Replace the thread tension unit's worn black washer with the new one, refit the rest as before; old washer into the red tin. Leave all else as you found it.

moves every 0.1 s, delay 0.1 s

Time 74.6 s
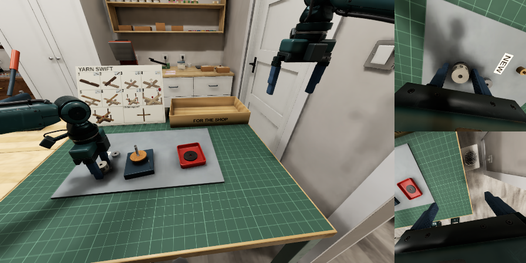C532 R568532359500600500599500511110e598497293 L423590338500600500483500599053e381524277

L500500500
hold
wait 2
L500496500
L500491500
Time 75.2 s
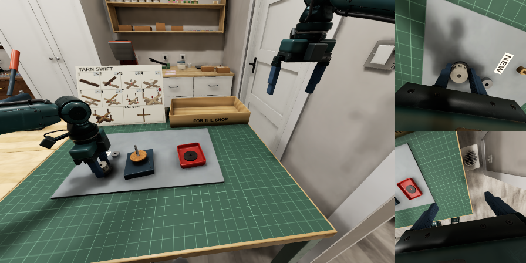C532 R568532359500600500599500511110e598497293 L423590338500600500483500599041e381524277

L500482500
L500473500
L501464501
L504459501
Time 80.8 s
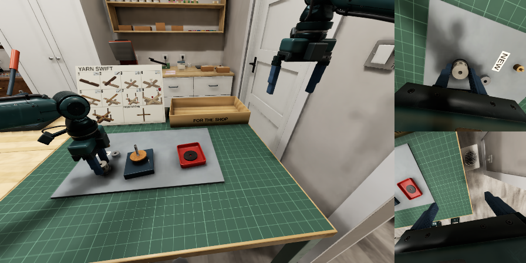C532 R568531359500600500599500511110e598497293 L423587339500600500483500599045e382522277

hold
L500502500
L500505500
L500507499
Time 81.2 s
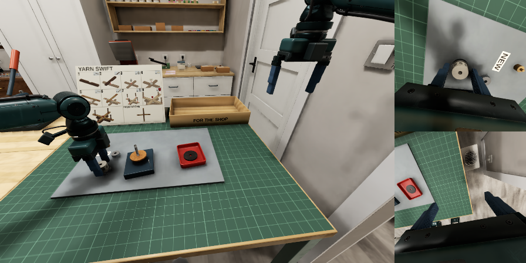C532 R568531359500600500599500511110e598497293 L423588339500600500483500599050e382522277

L500506499
L500503500
L500501500
L500500500500500500481
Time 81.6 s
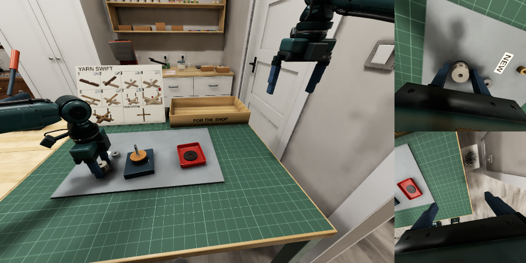C532 R568531359500600500599500511110e598497293 L423590339500600500483500599050e382523277

hold
hold
hold
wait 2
L500496500
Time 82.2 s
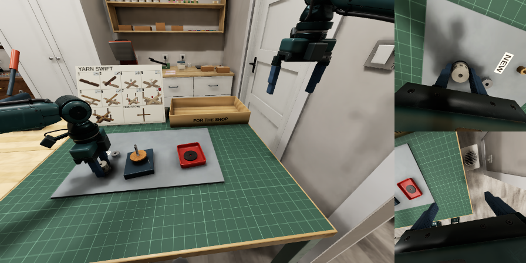C532 R568531359500600500599500511110e598497293 L423590339500600500483500599041e382523277

L500491500
L500482500
L500473500
L501464501
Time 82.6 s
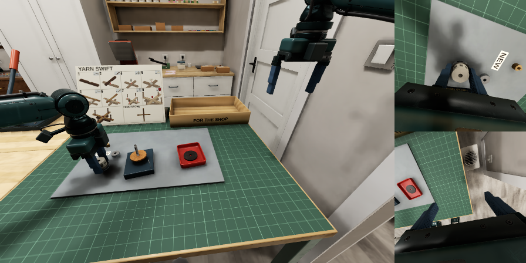C532 R568531359500600500599500511110e598497293 L423584338500600500483500599041e382522277

L504459501e505482498
L512461502500500500500
L521464505
L531476508
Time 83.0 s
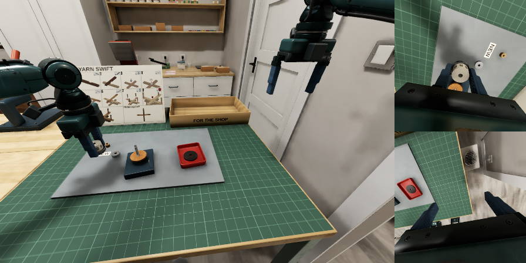C532 R568531359500600500599500511110e598497294 L427568339500600500483500598041e384516277

L537487509
L535496508
L529500507500500499500e518494514
L520501505
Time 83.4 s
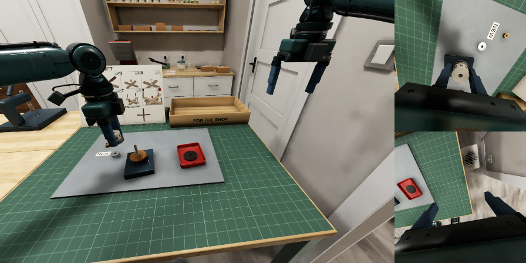C532 R568532359500600500599500511110e598497293 L440562342499600500483500599041e393511284

L512500502
L505500501
hold
hold
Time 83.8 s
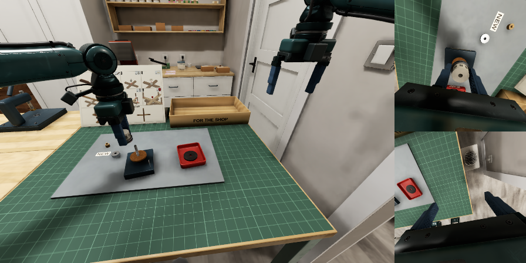C532 R568532359500600500599500511110e598497293 L446563344500600500483500598041e397510287

hold
L503500501
L507501501
L511503502
L513505503
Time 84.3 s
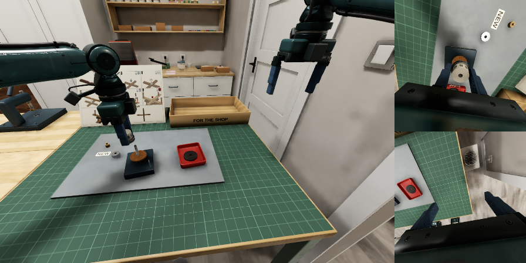C532 R568532359500600500599500511110e598497293 L448563344500600500483500598041e398510288

L509507503
L505508501
L501508500
L500508500
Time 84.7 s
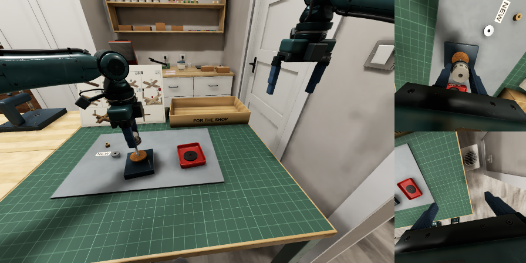C532 R568532359500600500599500511110e598497293 L452566345500600500483500598041e400511290

L500508500
L500508500
L500508500
L500508500
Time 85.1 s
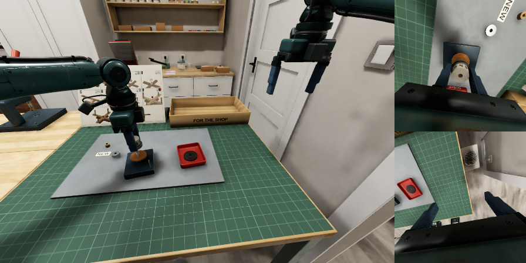C532 R568532359500600500599500511110e598497293 L452570345500600500483500598041e400513291

L500512500
L500517500
L500517500e499504501
L500514500501500500512
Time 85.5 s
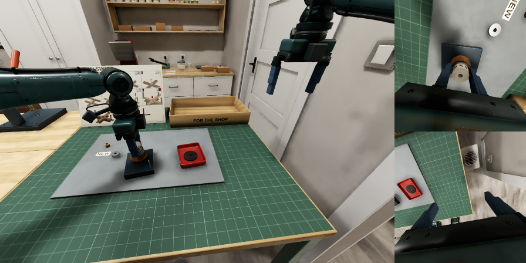C532 R568532359500600500599500511110e598497293 L452576345500600500483500599041e399515292

L500508500
hold
L500500500
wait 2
L500494500
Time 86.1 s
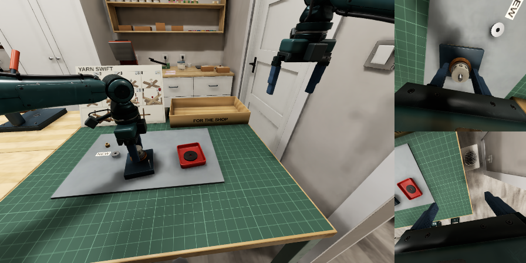C532 R568532359500600500599500511110e598497293 L452579345500600501483499599053e399516292

L500486500
L500474500
L500465500
L494467502
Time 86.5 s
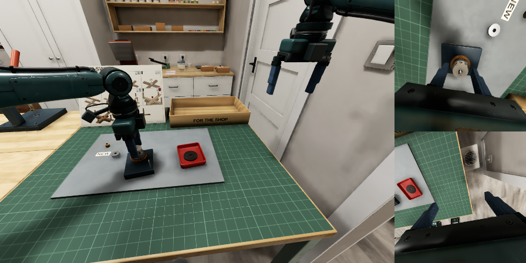C532 R568532359500600500599500511110e598497293 L452573345500600501483499599053e399514291

L487476506499499500500
L474488511499498500500e496497495
L465499515500498500500e493501495
L460505517500498500500
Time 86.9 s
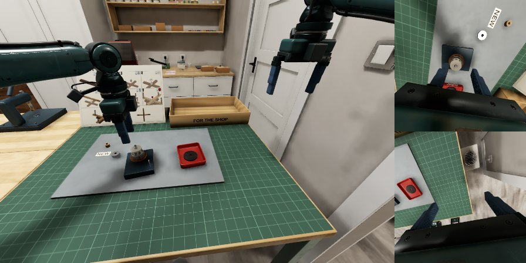C532 R568532359500600500599500511110e598497293 L447562347500600500482500598053e399510289

L459509517500498501500
L465520515500498501500
L474531511500498500500
L486535506
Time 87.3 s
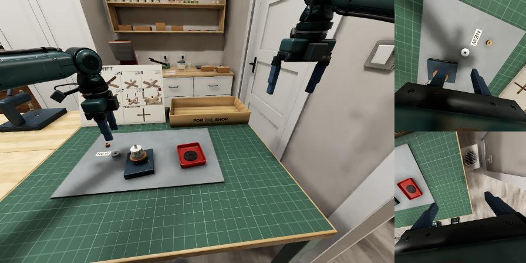C532 R568531359500600500599500511110e598497293 L429567355500600500478500598053e395515288

L495533502
L499524500e498506501
L500515500
L501506500
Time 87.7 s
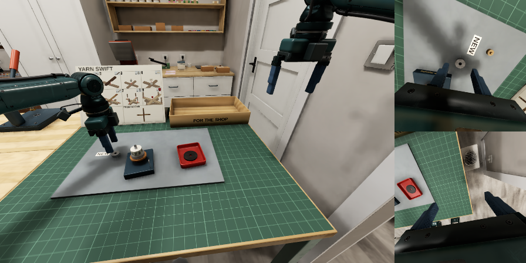C532 R568531359500600500599500511110e598497293 L425581357500600500477501597053e393521289

hold
L500500500
hold
L500501500500500501485
L500504500
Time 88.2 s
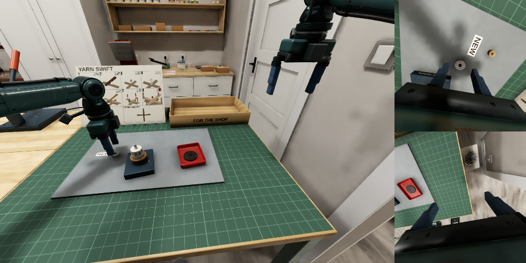C532 R568532359500600500599500511110e598497293 L425582357500600500478500597053e393521289

L500508500
L500513500
L500515500
L500513500
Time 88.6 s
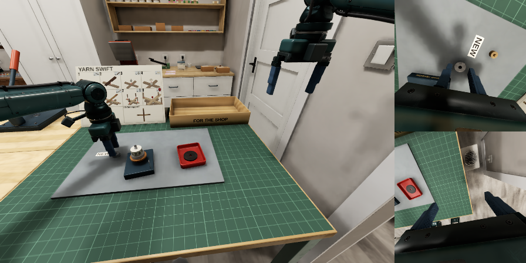C532 R568532359500600500599500511110e598497293 L425586357500600500477500597038e393523290

L500510499
hold
hold
L500500501500500500479
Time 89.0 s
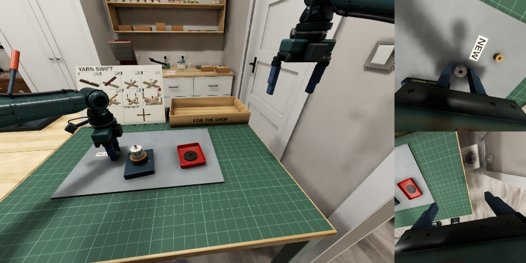C532 R568532359500600500599500511110e598497293 L425590357500600500478500597038e393525290

hold
L500500500
hold
hold
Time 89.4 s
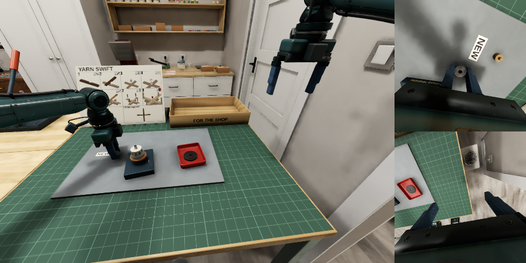C532 R568532359500600500599500511110e598497293 L425590357500600500478500597025e393525290

hold
L500493500
L500484500
L500471500
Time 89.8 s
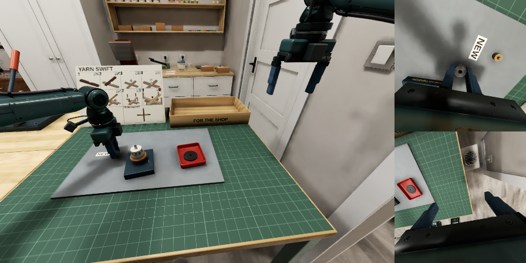C532 R568532359500600500599500511110e598497293 L425588357500600500478500597025e393524290

L501459499
L507452497e506478496
L515451494500499500500e508476496
L527461488500498500500e508480497
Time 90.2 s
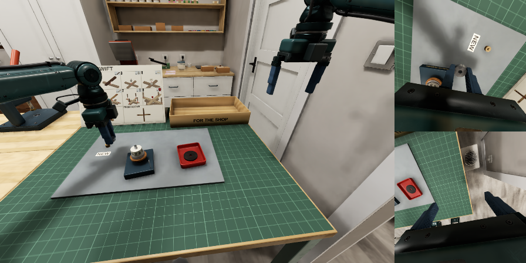C532 R568532359500600500599500511110e598497293 L427570356500600500477500597025e394517288

L538476482500498500500e508484499
L543489480500497500500e509488501
L540497481500497499500e509492503
L530501486e507495503
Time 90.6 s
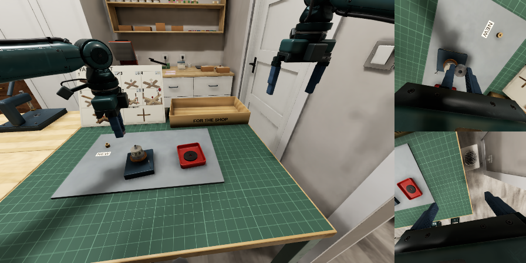C532 R568532359500600500599500511110e598497293 L443561348499600501473499596025e398510288

L518500491
L509500496
L503500499499499500500
hold
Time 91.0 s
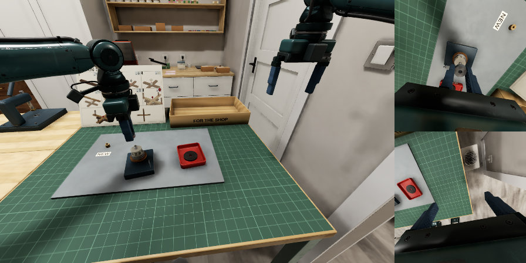C532 R568532359500600500599500511110e598497293 L450561345500600501473499596025e400508289

L499500500500500500500
hold
L500501501
L502505501
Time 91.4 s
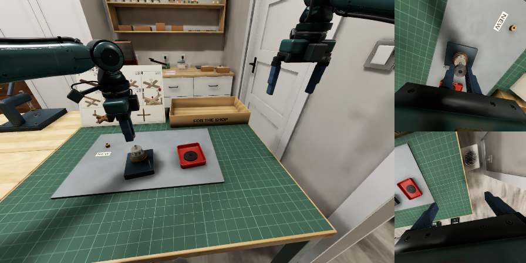C532 R568532359500600500599500511110e598497293 L450561344500600500472500596025e400508289

L503509501
L503511501
L502512501
L501510500
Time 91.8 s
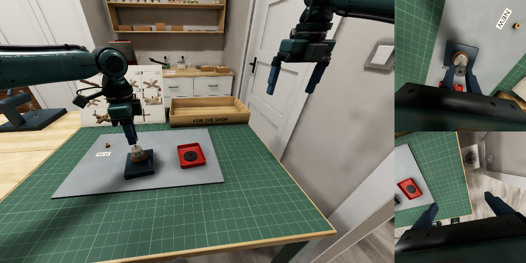C532 R568532359500600500599500511110e598497293 L451565345500600500472500596025e400510290

L500507500
L500506500
L500506500
L500507500
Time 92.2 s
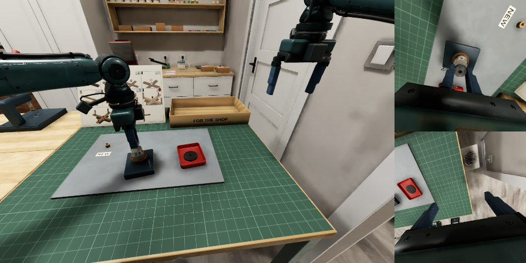C532 R568532359500600500599500511110e598497293 L451568345500600500472500596025e400511290

L500507500
hold
hold
L500501500500523500500
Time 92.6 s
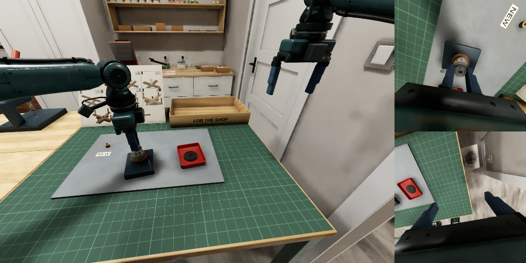C532 R568532359500600500599500511110e598497293 L451571345500600500472500596025e400512291

L500501500500546500500e498506501
L500501500500555500500
L500501500500555500500
L500501500500555500500e498506501
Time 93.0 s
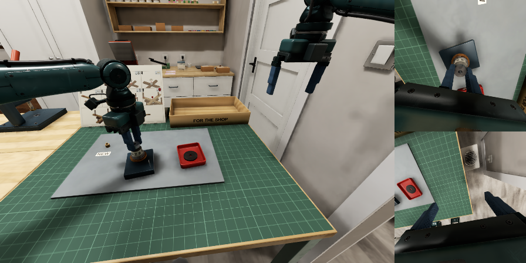C532 R568532359500600500599500511110e598497293 L451570345500600500537500593025e399514291

L500501500500555500500
L500501500500555500500
L500501500500555500500e498507501
L500501500500555500500
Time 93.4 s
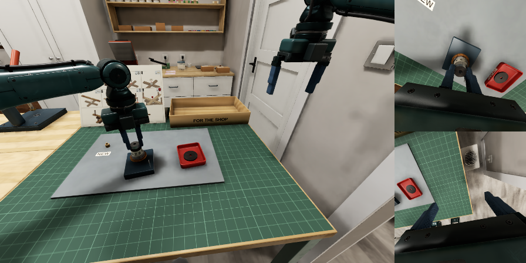C532 R568531359500600500599500511110e598497293 L451570345500600500594500535025e398518292

L500501500500555500500
L500501500500555499500e498506501
L500501500500555499500
L500501500500555500500
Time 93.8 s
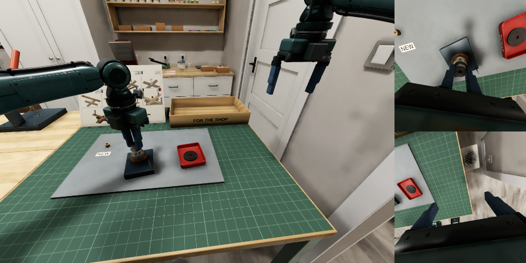C532 R567531359500600500599500511110e598497293 L451570345500600500589500454025e398521293

L500501500500554500500e498506500
L500501500500554499500
L500501500500556499500e499503500
L500502500500556499500
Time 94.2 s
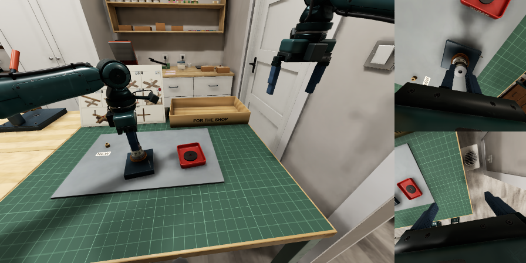C532 R568532359500600500599500511110e598497293 L451570345500600500525500403025e397523293

L500502500500554500500
L500502500500555500500
L500502500500555500500e499504500
L500502500500555500500
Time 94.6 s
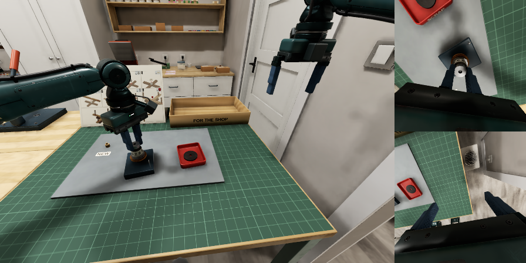C532 R568531359500600500599500511110e598497293 L451570345500600500445500417025e397525294

L500502500500555500500
L500502500500554499500e499503500
L500502500500555499500
L500502499500555500500
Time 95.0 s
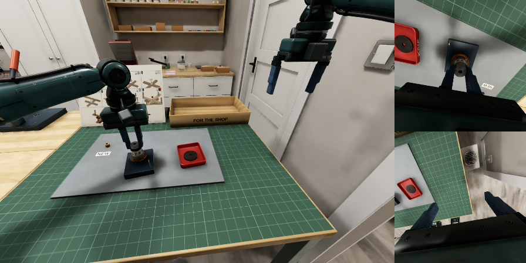C532 R568531359500600500599500511110e598497294 L451570345500600500401500485025e397527294

L500502499500551500500
L500502499500532499500
hold
hold
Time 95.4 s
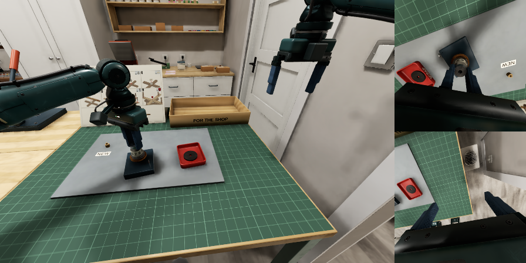C532 R568531359500600500599500511110e598497293 L451570345500600500410500544025e397529295

hold
L500500500500500500500
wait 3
L500500500500500500510
hold
hold
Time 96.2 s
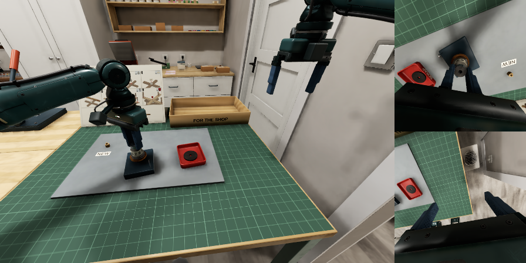C532 R568531359500600500599500511110e598497293 L451570345500600500410500544030e397529295

L500500500
L500500500500491500500
L500501500500469500500
L500501500500452500500
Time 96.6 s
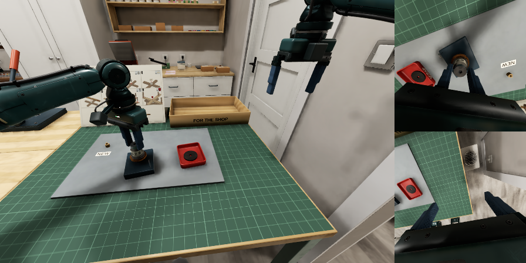C532 R568531359500600500599500511110e598497293 L451570345500600500408500539035e397529295

L500501500500447500500e500495499
L500500500500446500500
L500499499500444500500
L500500499499445500500e500496499
